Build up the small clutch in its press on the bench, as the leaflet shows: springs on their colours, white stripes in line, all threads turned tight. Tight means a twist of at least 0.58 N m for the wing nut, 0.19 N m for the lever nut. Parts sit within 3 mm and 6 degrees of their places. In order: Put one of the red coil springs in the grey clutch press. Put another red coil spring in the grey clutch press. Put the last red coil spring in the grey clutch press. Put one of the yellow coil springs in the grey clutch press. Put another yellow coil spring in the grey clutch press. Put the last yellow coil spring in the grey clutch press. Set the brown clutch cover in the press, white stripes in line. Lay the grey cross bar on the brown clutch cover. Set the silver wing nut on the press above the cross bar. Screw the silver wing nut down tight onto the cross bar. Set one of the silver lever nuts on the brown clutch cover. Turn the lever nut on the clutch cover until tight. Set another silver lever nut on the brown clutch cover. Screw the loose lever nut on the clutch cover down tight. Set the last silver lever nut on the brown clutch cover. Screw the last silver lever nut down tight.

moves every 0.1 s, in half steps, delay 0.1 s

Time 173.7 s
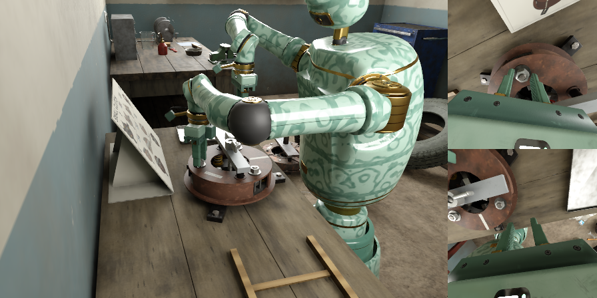C526 R514594515500600500474501596034e513530587 L483617468500600500533500594034e513558402

L502500501500500500466
hold
hold
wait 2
L502498501500510500500
L502498501500520500500e501512503
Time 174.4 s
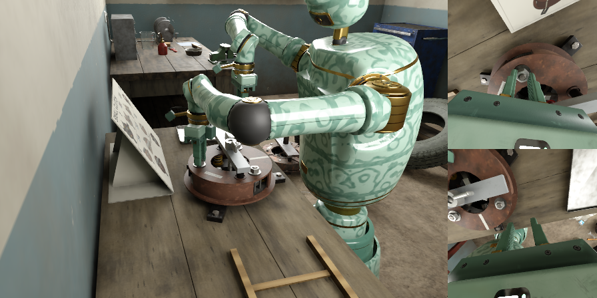C526 R514594515500600500474500596034e513530587 L483617468499600500533500594023e513558402

L500498500500516500500
hold
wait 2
L502498501500504500511
hold
hold
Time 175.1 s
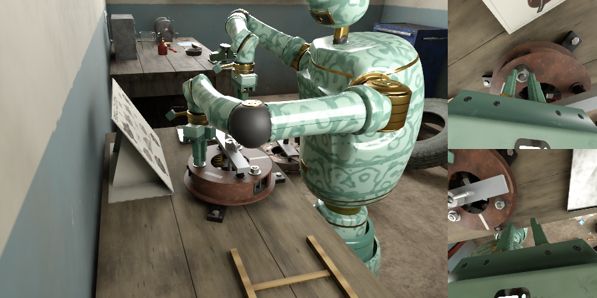C526 R514594515500600500474500596034e513530587 L483617468500600500541500591023e514560402

hold
hold
hold
L500500500
L500500500
L500490500
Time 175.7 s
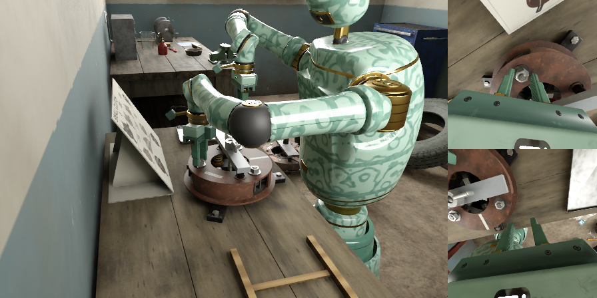C526 R514594515500600500474500596034e513530587 L483617468500600500542500591034e514560402

L500474500
L489456495500496500500
L474438490500492500500
L455434482500492500500
L438442477498490499500
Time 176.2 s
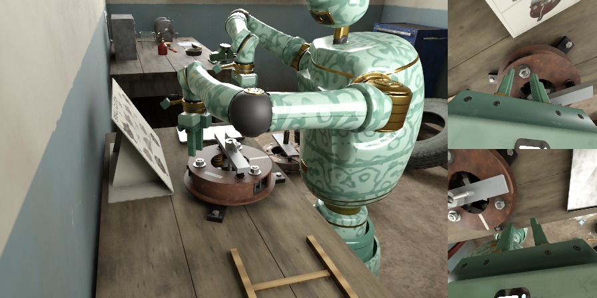C526 R514594515500600500474500596034e513530587 L479606466500600500539500592034e513554402

L429452473498490499500
L425460471500490500500
L433468474499490502500
L450478480499492502500
L471488487
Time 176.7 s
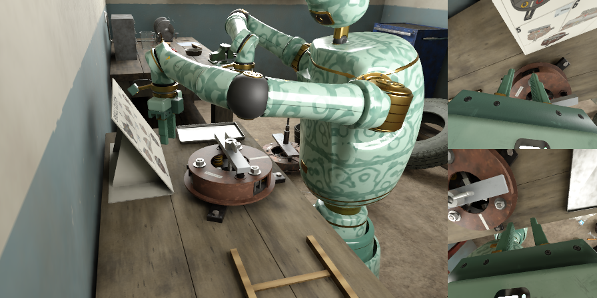C526 R514594515500600500474500596034e513530587 L460595460501600500530500595034e512547409

hold
hold
hold
hold
hold
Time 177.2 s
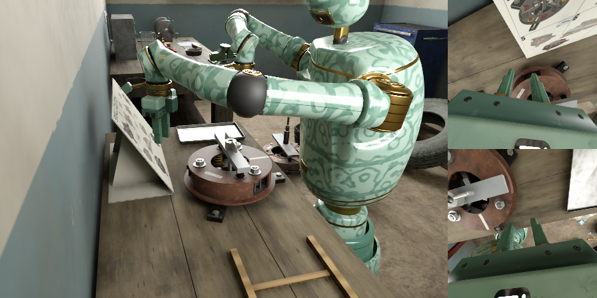C526 R514594515500600500474500596034e513530587 L458594459500600500530500596034e512547411

hold
L500498500
hold
hold
hold
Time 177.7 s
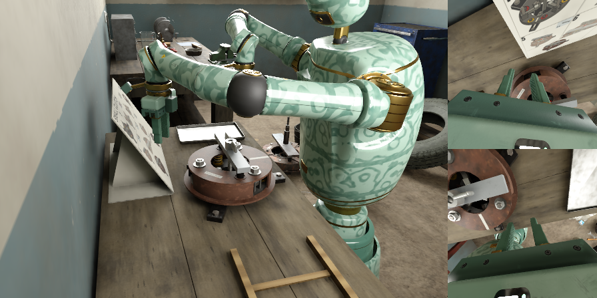C526 R514594515500600500474501596034e513530587 L457594459500600500529500596034e512547411

done
